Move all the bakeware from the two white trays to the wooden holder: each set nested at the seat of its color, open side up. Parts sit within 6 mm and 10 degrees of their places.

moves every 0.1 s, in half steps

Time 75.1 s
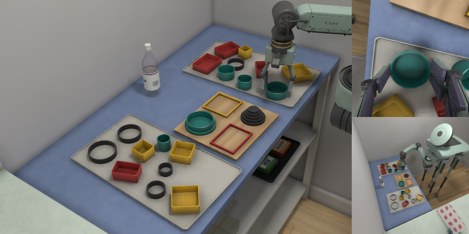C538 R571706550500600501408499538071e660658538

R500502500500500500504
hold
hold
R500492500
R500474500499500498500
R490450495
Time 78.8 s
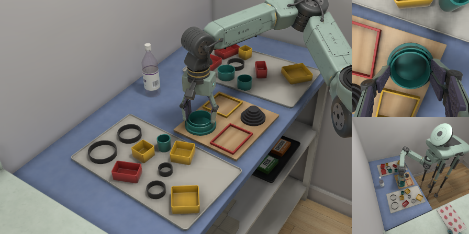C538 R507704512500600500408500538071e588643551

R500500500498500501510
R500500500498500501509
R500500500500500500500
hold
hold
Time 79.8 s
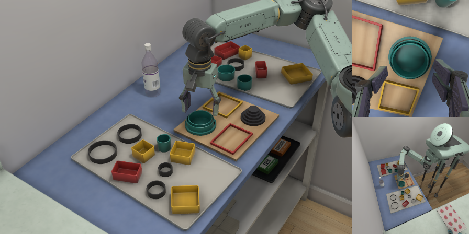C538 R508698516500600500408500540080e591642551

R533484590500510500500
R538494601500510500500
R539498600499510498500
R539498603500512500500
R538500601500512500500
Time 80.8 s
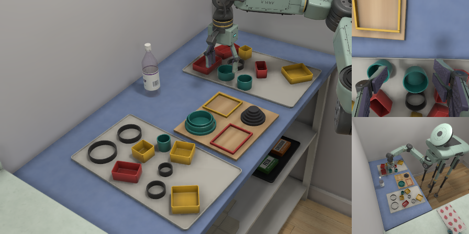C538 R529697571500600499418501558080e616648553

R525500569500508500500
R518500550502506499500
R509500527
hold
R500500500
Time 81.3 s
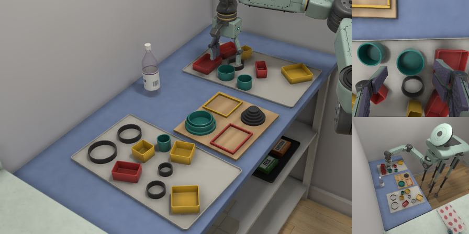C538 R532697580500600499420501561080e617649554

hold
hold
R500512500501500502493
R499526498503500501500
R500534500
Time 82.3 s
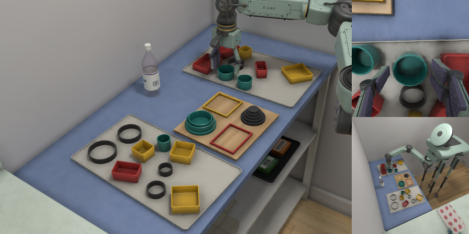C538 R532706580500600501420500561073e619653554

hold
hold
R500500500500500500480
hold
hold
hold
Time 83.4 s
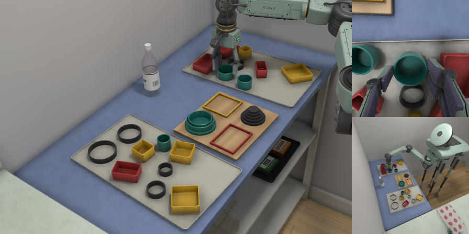C538 R532706580500600501420500561060e619653554

hold
R500490500
R500474500
R496454489498500501500
R488438468
R478444441
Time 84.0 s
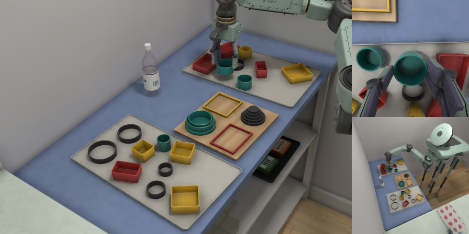C538 R532698578499600500420500561060e618648553

R470466420
R467484410
R464492405
R463496403
R463496403
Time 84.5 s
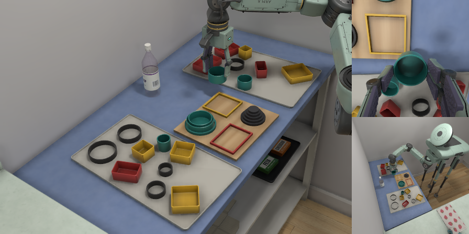C538 R522691553500600500420500561060e612643552

R463494403
R463494403
R463496403500502500500
R464496405e441504498
R467498410e440514501
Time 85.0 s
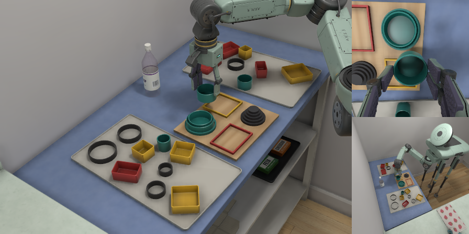C538 R512690527500600501421499561060e598639551

R471502422
R478506441
R486512462
R491512482
hold
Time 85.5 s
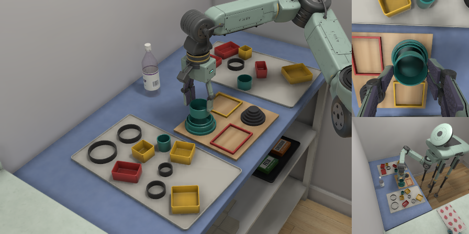C538 R507692512500600500421500561060e588640550

hold
hold
hold
R502518499
R503534498499500498500
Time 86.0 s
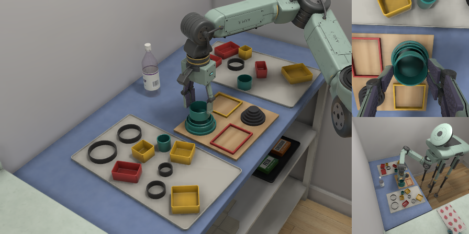C538 R507694512500600500421500561060e588640550

R502536499
R500532500
R500524500
R500518500
R500510500
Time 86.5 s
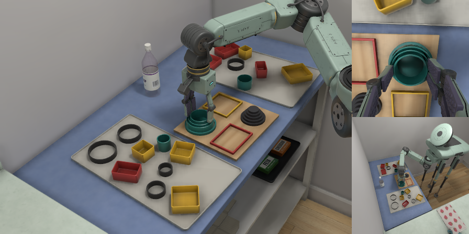C538 R507702512500600500421501561060e588644551

hold
hold
R500500500500500500510
R500500500500500500509
hold
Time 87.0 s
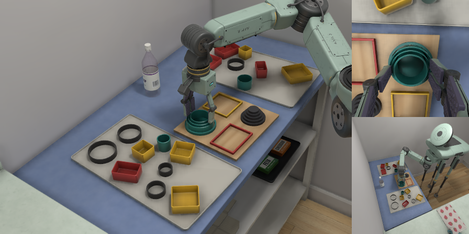C538 R507702512500600500421500561069e588644551

hold
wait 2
R500498500
R501484502
R505470509501500502500
R524468532
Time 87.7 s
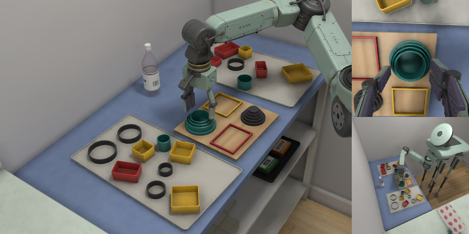C538 R508698514499600500421499561069e589643551

R546474557
R557486571
R559496579
R560500580
R563500581
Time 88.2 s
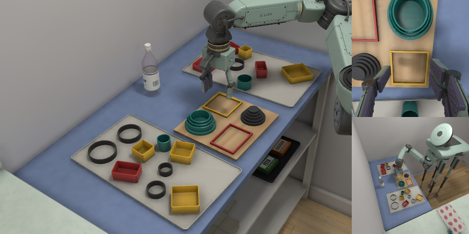C538 R523695534499600500421499561069e609645553

R562500579
R559500579
R560500580
R560500576
R553502568
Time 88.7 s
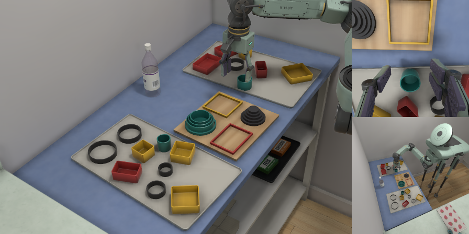C538 R540695555499600500421499561069e628650552

R545502559
R533500543
R521500527
R510500513
hold
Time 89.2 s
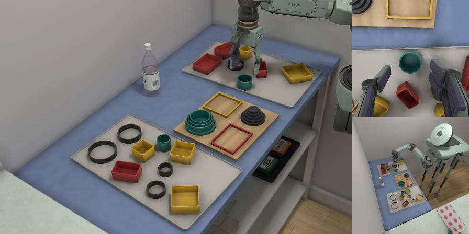C538 R547695563499600500421500561069e634652550

hold
hold
R497512499500500500493
R497526499
R499536498499500498500
R500536500
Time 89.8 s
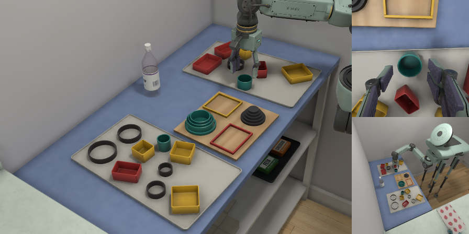C538 R546700563500600500421500561062e634654551

R500526500
R500518500
R500510500
hold
hold
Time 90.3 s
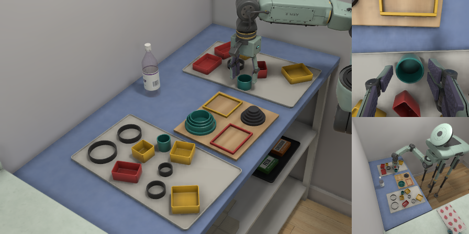C538 R546705563500600500421500561062e635656551

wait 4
R502500499
hold
hold
hold
R500500500500500500481
hold
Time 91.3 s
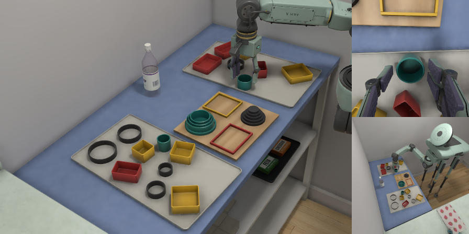C538 R546704563500600500421500561062e635656551

hold
hold
hold
hold
hold
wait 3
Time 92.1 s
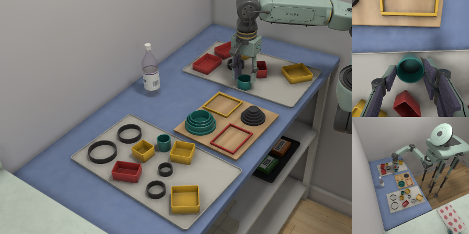C538 R546704563500600500421500561049e635656551

R500490500
R500472500
R490454487501500502500
R472444465
R456448442
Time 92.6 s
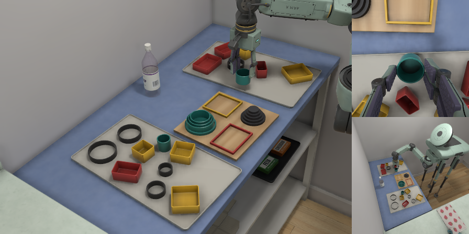C538 R544696560499600500421499561049e632651551

R445466428
R438482421
R436488417
R435488415
R437490419
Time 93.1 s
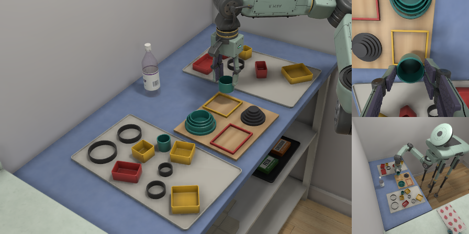C538 R527689538500600501421500561049e615644552

R436490417
R437490419
R439494422
R447500432
R458504446
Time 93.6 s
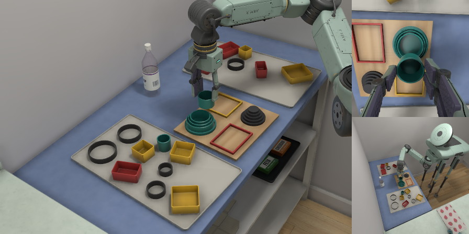C538 R512688519500600500421500561049e594638550

R475510466
R488512484
hold
hold
R500500500
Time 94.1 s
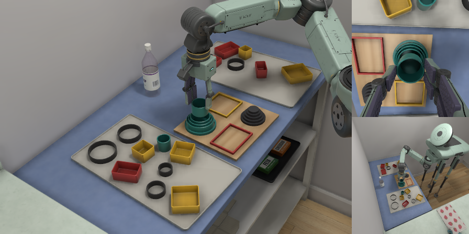C538 R507690512500600500421500561049e589638549

hold
hold
R500516500
R500534500
R498540501499500498500
R500534500
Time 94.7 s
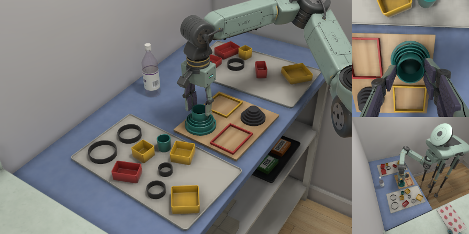C538 R507696512500600500421500561049e588640550

R500526500
R501518502
R500510500
hold
hold
hold
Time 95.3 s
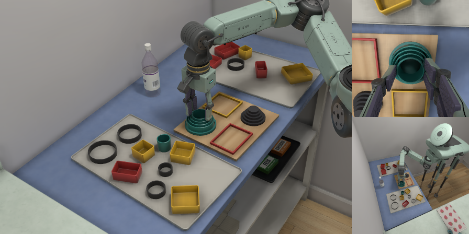C538 R507700512500600500421500561049e588642551

R500498500500500500510
R500498500500500500509
R500500500
hold
hold
hold
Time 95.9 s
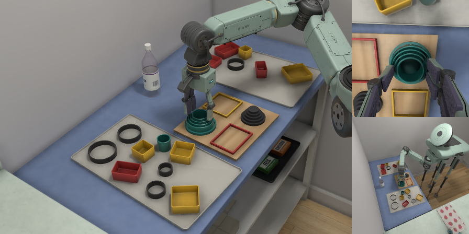C538 R507700512500600500421500561058e588642551

R500492500
R499476498503502501500
R490468492503512501500
R477474481500524500500e471502494
R468484475500532500500e456510494
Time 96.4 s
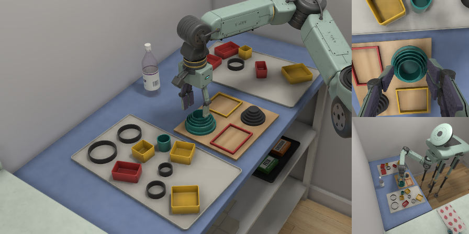C538 R504694509500600500429500571058e585640549

R464492471500536500500
R463496469500536500500
R463498469500536500500e456494482
R463500469501536502500e455512487
R463500469501536502500e452516487
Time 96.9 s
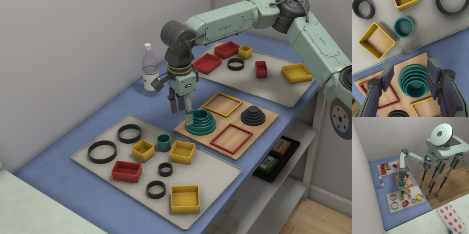C538 R494693502500600501454499589058e573640545

R463500469498534501500e456502482
R463500469498534501500e461490477
R463500469501534502500
R463502469501534502500e459498475
R466504471500532500500e459518483
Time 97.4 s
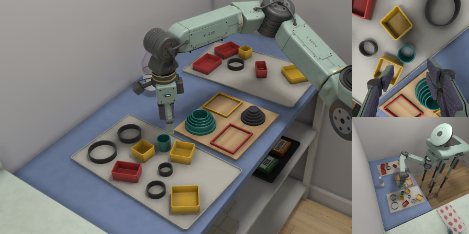C538 R483693492500600501488499599058e561640539

R475506478500526500500e468522489
R482504485501518502500e479512492
R491502494501508502500e493502497
hold
hold
hold
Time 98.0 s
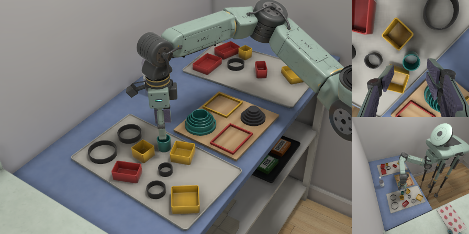C538 R480694490500600501500499600058e556642537

R499512503497500499493
R499526505
R499536505
R500534500
R500528500
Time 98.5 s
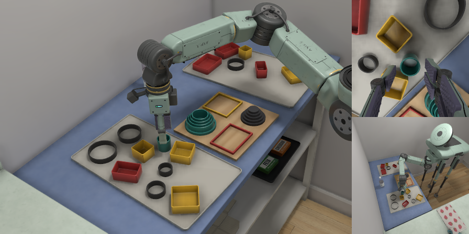C538 R480701491500600500500500600051e556646539

R500520500
R500510500
hold
R500500500
hold
R500500500500500500480
hold
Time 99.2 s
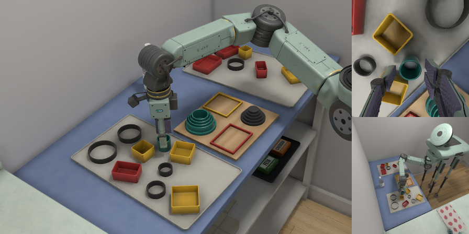C538 R480704491500600500500500600051e556647539

hold
hold
hold
hold
hold
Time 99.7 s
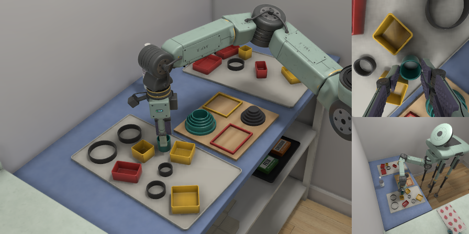C538 R480704491500600500500500600038e556647539

R500500500500500500504
hold
hold
R500498500
R500484500
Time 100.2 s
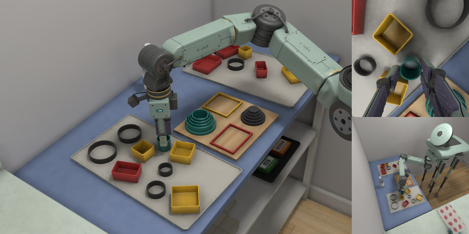C538 R480703491500600500500500600038e556647539

R501464502
R510438508
R522426517
R545438536
R564460552500500500500
